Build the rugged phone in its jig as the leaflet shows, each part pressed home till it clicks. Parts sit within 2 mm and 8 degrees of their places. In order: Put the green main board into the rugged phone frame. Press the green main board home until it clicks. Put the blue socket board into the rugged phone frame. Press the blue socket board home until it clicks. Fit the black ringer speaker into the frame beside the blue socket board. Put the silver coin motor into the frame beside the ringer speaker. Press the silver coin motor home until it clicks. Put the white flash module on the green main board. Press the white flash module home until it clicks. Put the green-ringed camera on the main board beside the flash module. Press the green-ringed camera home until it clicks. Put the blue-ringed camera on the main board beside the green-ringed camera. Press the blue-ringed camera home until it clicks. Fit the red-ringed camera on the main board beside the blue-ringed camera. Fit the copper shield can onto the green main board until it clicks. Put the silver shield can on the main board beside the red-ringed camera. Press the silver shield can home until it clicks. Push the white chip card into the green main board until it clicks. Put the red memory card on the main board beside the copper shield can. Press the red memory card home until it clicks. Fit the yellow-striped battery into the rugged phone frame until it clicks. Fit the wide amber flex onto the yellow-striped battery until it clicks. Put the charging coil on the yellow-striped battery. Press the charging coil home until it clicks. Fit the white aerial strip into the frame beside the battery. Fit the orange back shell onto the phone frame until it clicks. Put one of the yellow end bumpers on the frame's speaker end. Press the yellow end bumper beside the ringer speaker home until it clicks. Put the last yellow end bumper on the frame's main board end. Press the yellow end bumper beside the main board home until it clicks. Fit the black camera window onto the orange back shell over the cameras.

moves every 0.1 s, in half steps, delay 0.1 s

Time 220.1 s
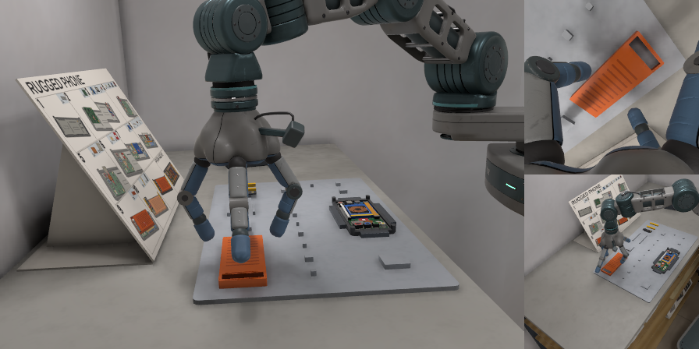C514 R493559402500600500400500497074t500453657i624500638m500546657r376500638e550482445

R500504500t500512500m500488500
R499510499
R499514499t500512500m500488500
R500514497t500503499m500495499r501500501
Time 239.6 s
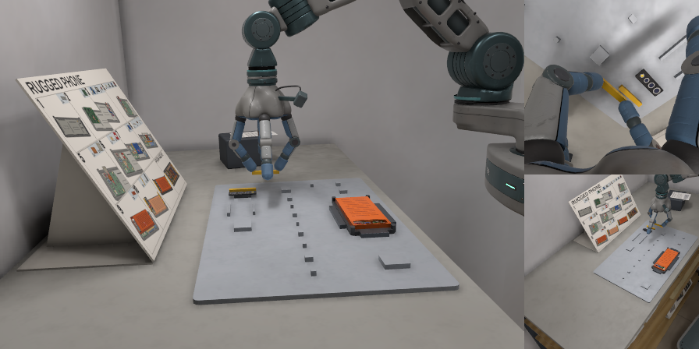C514 R505557489499600500400499497036t500472657i611500648m500527657r388500648e569466498

R606498426
R604502424
R602508427e561478485
R595512432e551486484
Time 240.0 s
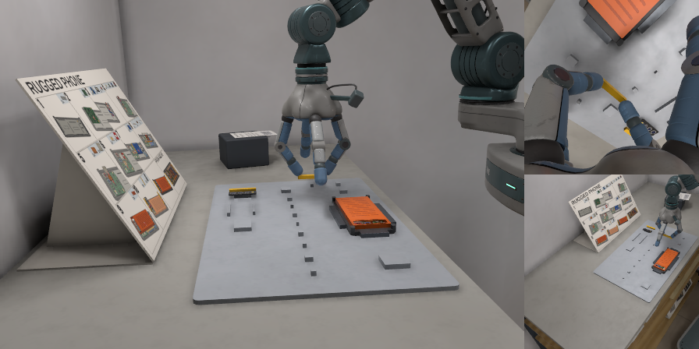C514 R527557473499600500400499497036t500472657i611500648m500527657r388500648e585456494

R573516447
R546516466
R522512485
hold
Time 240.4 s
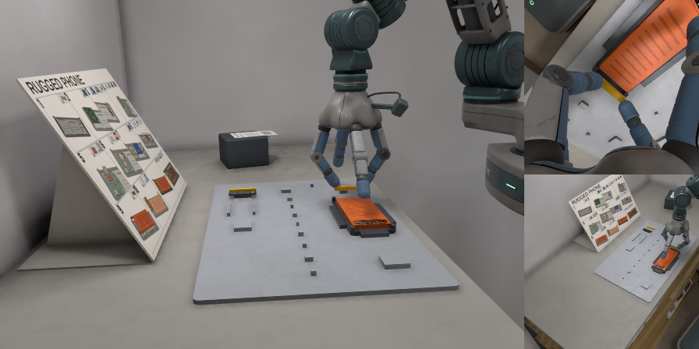C514 R541560464499600500400499497036t500472657i611500648m500527657r388500648e594454491

hold
hold
hold
R499506501499500507500
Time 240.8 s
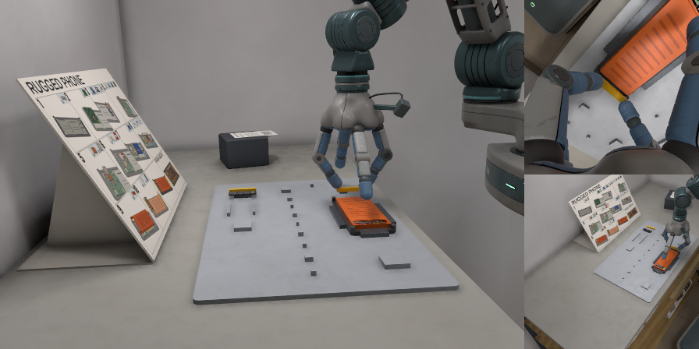C514 R542561463500600500400500497036t500472657i611500648m500527657r388500648e594454491

R497512503501500514500
R500514503501500511500
R500510500
R503506500
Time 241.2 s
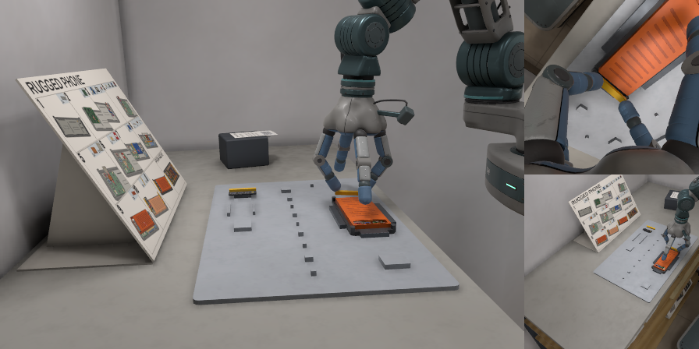C514 R541563463493600500400493497036t500472657i611500648m500527657r388500648e596454491

hold
R500502500499500492500
R497504500500500484500
R497506500m500497499
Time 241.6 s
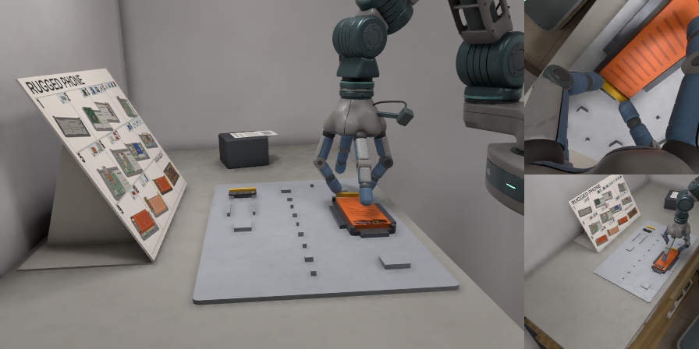C514 R541564463497600500400497497036t500472657i611500648m500527657r388500648e595454491

R499504499
hold
hold
Rt500501499i501500499m500498499r499500499
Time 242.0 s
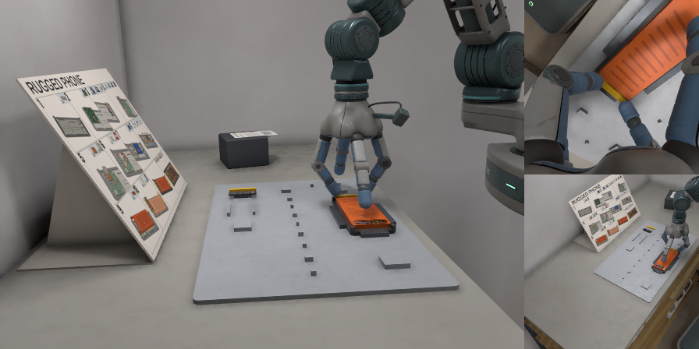C514 R541564463500600500400500497036t500472657i611500648m500527657r388500648e592455490

Rt500499500i506500496m500501500r494500496
Rt500496501i509500494m500504501r489500492
Rt500496501i509500493m500505501r489500491
Ri508500493
hold
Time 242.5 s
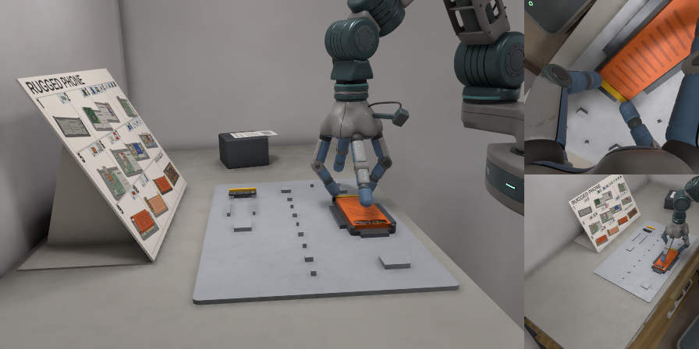C514 R541564463500600500400500497040t500470657i618500643m500529657r381500643e592455490

R500498500
R500492500
R494488500
R483490501500500503500
